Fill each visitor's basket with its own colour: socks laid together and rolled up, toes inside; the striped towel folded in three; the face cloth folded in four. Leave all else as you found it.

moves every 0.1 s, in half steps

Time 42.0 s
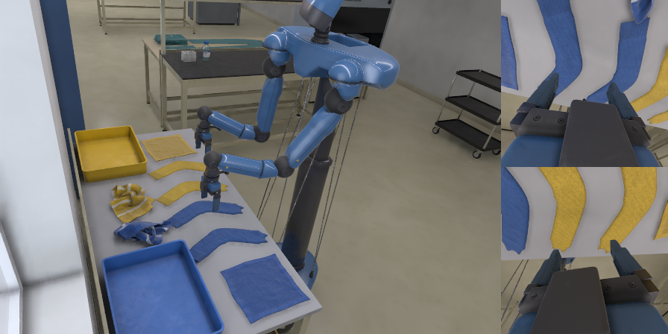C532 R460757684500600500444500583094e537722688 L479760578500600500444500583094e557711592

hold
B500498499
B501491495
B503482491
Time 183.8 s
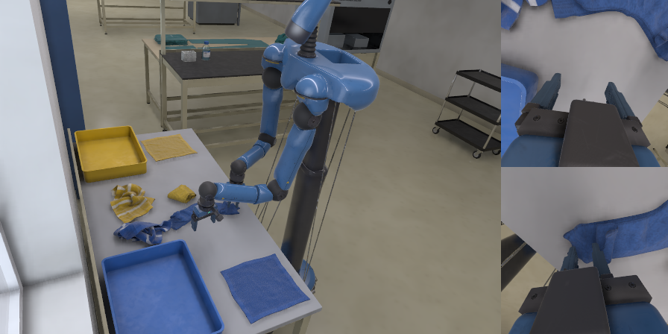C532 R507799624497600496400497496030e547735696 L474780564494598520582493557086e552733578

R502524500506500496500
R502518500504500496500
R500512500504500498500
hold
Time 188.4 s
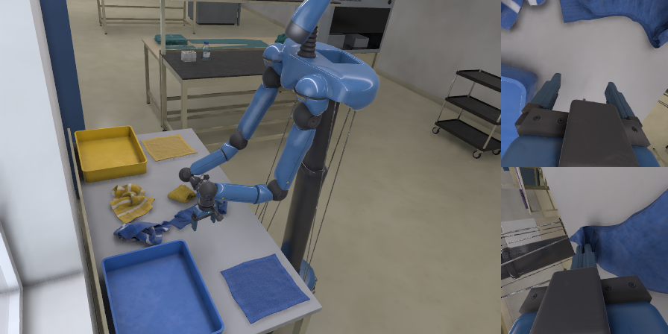C532 R492795623582553478445583498004e507726670 L474780564494598520582493557086e552733578

R494506502501500492500
hold
hold
hold
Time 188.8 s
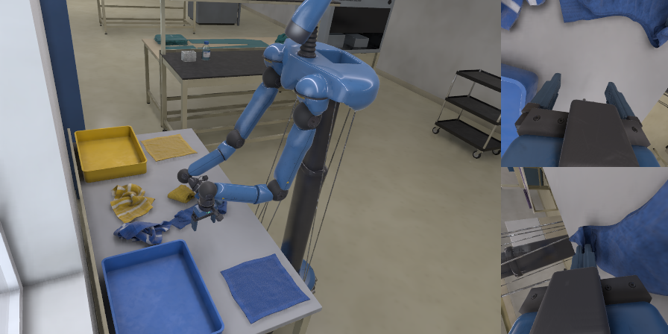C532 R491796623583552478447585498004e503723668 L474780564494598520582493557086e552733578

hold
R498502500
R494504500500500502500
R492502499
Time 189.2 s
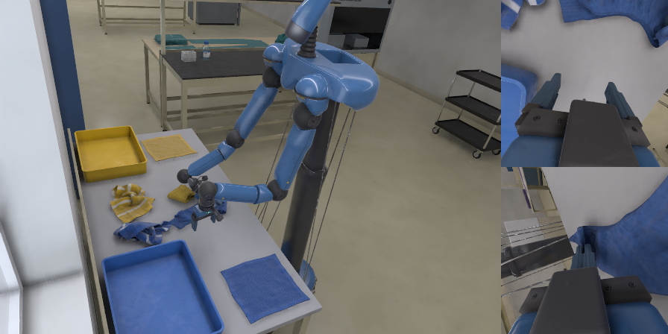C532 R491796623582552478446584498004e503723668 L474780564494598520582493557086e552733578

R494502500500500502500
hold
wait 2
R498498500500500500510
R498498500500500500512
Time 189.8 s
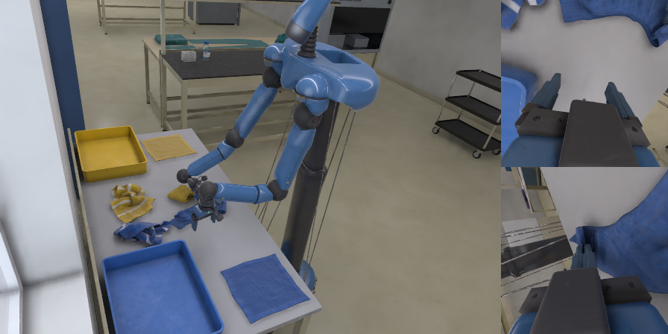C532 R490796623582553478445584498004e502722667 L474780564494598520582493557086e552733578

R498496500
R496494500500500500517
R494492502500500504500
R492492501500500506500
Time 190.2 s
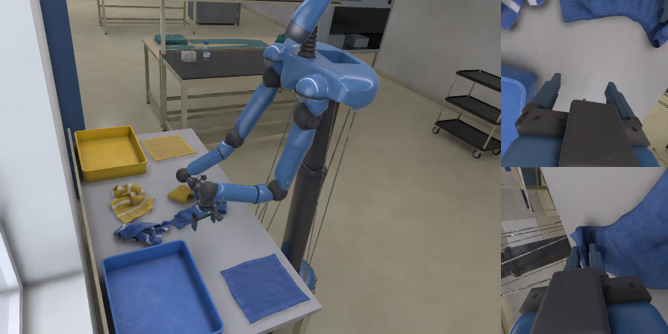C532 R489795623581554478444583498021e502723668 L474780564494598520582493557086e552733578

R488492499499500508500
R478490498499500510500
R474488500499500512500
R472486500499500514504
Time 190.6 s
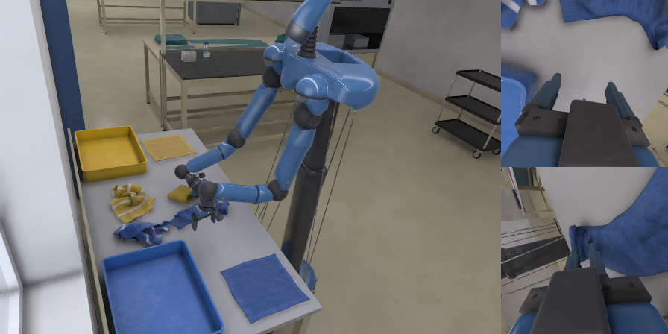C532 R484793623577560477438578497021e504724669 L474780564494598520582493557086e552733578

R480484501499500516500
R488484501501500518510
R498486500500500524500
R504486500498500528506
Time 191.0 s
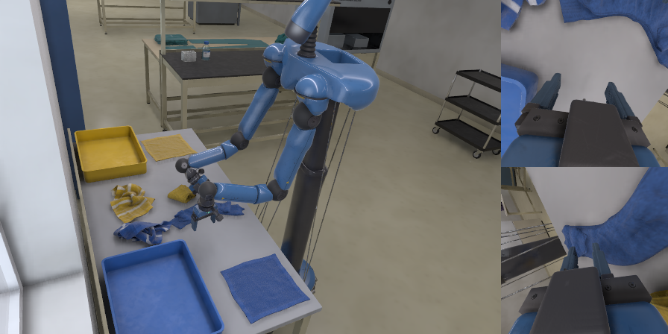C532 R481790623567571477427568497031e510728672 L474780564495598520582493557086e552733578

R510484501498500530500
R512484501498500530506
R514486499500500530500
R514490499500500530504
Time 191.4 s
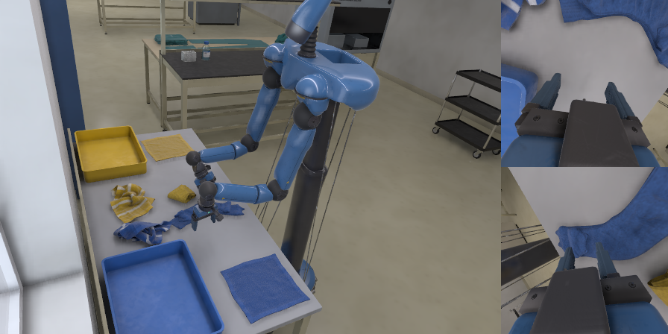C532 R484787623549584476413550497043e524732677 L474780564494598520582493557086e552733578

R516494501498500530500
R516498501498500530503
R518500501498500532500
R520502501500500532503
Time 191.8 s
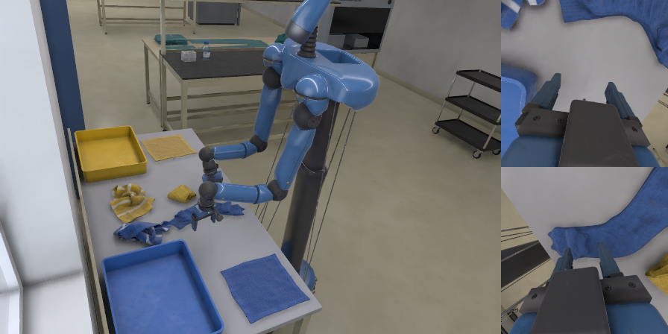C532 R486786623530592475405530496050e536735684 L474780564494598520582493557086e552733578

R522502502500500530500
R524500500498500530503
R528500500498500530500
R530500502498500530503
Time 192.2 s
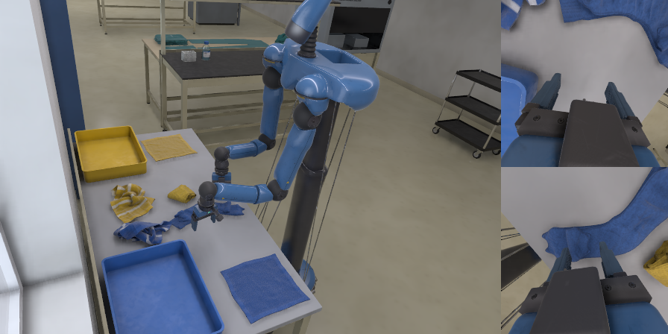C532 R492786623505597475400504496056e547735693 L474780564494598520582493557086e552733578

R532500502498500530500
R532498502498500530500
R528498502500500524500
R520500499499500516500
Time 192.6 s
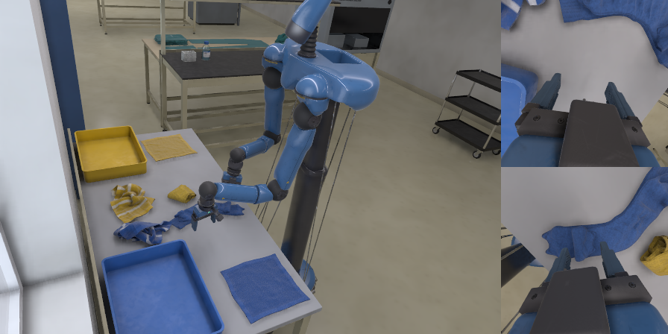C532 R499786624484595474402483496059e554733705 L474780564494598520582493557086e552733578

R510500499499500508500
hold
R500500500500500500500
hold
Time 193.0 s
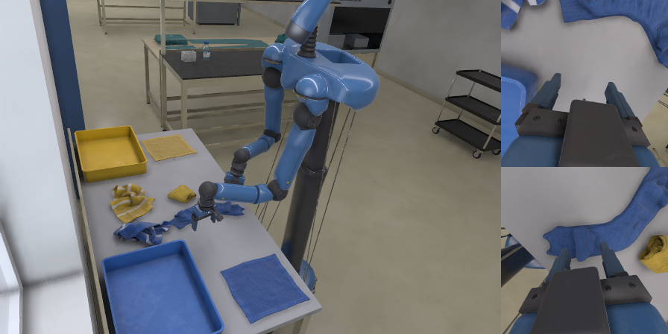C532 R500786624481594473402479496059e554732707 L474780564494598520582493557086e552733578

R502502500500500500496
R514506501504500496500
R526512500509500493483
R538520497515502489500
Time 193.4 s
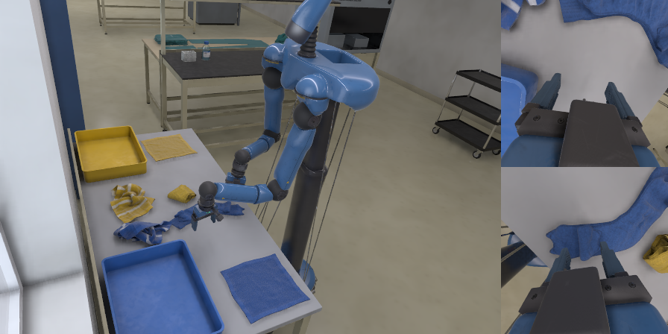C532 R502787624482595475402481496059e553733707 L474780564494598520582493557086e552733578

R546528495519502485472
R542528497521502483500
R530526500519502485500
R518526501513502489500
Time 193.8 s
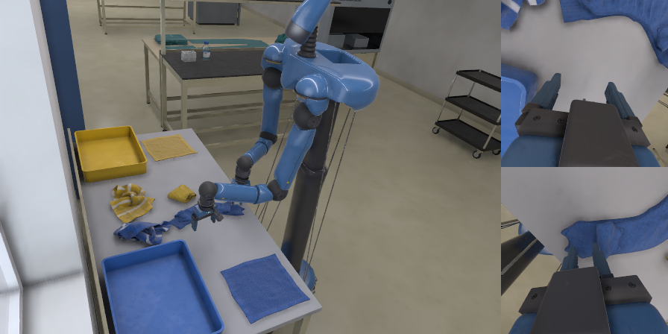C532 R512793623493599491400493495031e548734701 L474780564494598520582493557086e552733578

R510526501509502493500
R506524500506500496500
R504522498504500496500
R502522500504500496500
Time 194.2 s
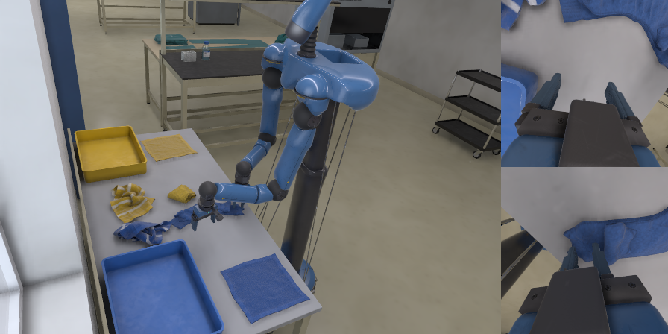C532 R513799623497600497400497496031e547734698 L474780564494598520582493557086e552733578

R502522500504500496500
R502516500504500496500
R500510500
R500506500502500500497
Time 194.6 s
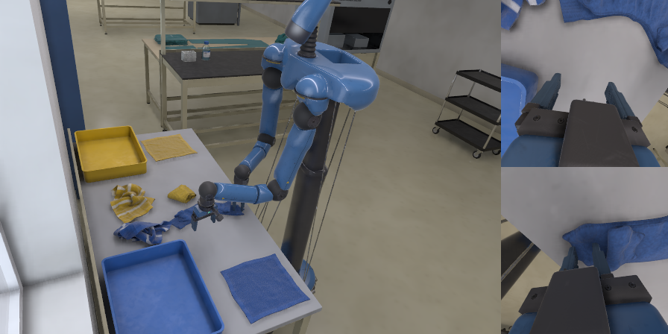C532 R514803623500600499400500496031e546735696 L474780564494598520582493557086e552733578

hold
hold
R500502500500500500496
hold
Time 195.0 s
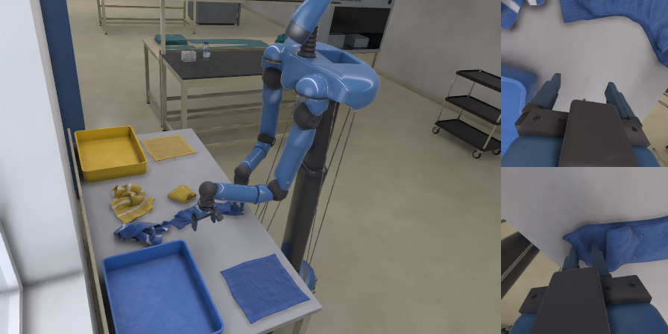C532 R514803623499600500400499496027e546735696 L474780564494598520582493557086e552733578

R500500502500500500503
hold
hold
hold
R500502500500500498493
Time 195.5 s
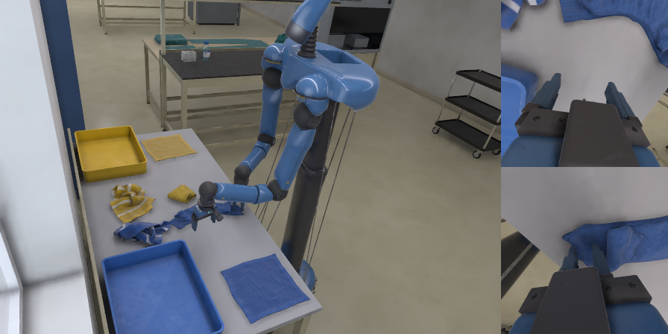C532 R514803623499600500400499496030e546735696 L474780564494598520582493557086e552733578

hold
R500500500500500500500
hold
hold
hold
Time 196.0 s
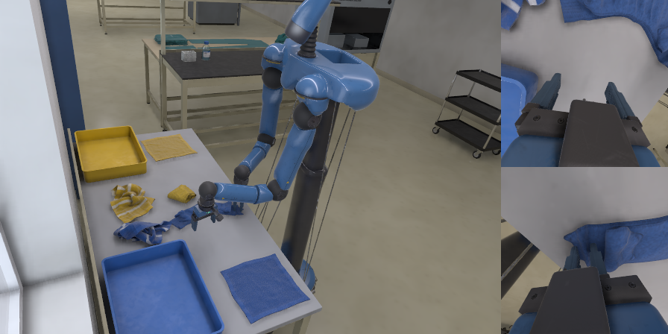C532 R513803623500600500400500496023e546735696 L474780564494598520582493557086e552733578

R500502500500500500496
hold
R498500500500500500495
hold
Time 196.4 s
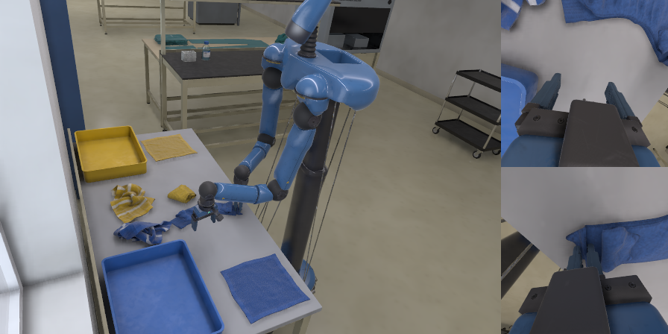C532 R513803623500600500400500496014e546735696 L474780564494598520582493557086e552733578

R496502500500500500495
R496500500
R496500500500500500495
R496502500
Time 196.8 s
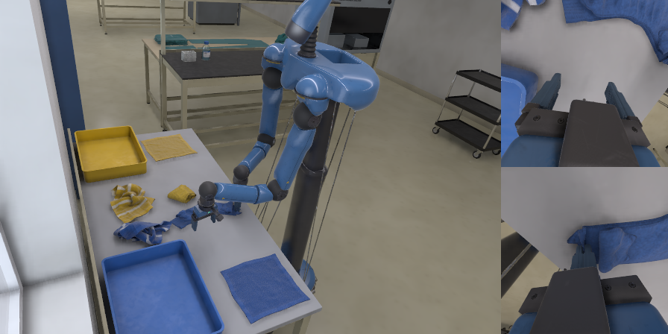C532 R512803623500600500400500496004e546735695 L474780564494598520582493557086e552733578

hold
R498500500
hold
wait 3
R498492500500500498500
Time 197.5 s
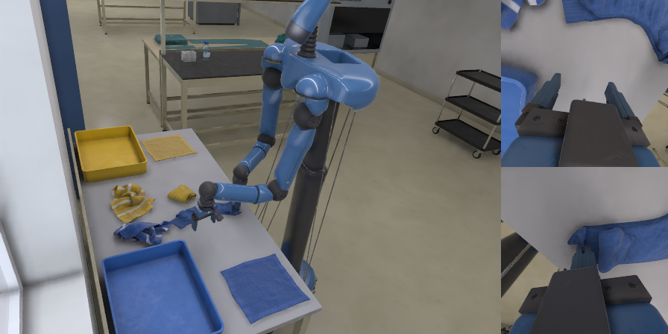C532 R512803623500600500400500496004e546735695 L474780564494598520582493557086e552733578

R496480500500500496500
R490470499500500494500
R486466499500500494500
R480470501501500492500
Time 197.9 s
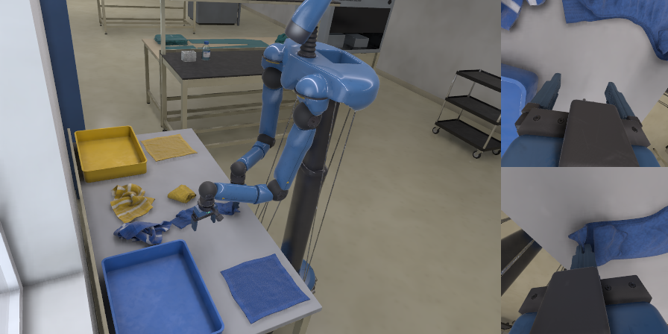C532 R511798623503600500400503496004e545735694 L474780564494598520582493557086e552733578

R476476500501500492500
R468480500501500492500
R462484499501500492500
R462490501501500492500
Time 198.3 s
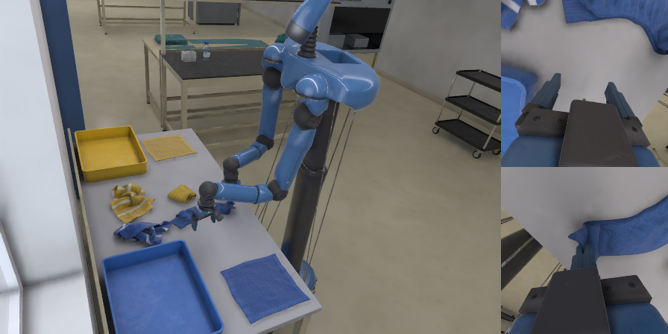C532 R503793623510599500401510496004e543735689 L474780564494598520582493557086e552733578

R464494501501500492500
R464500501
R464508501
R468512500
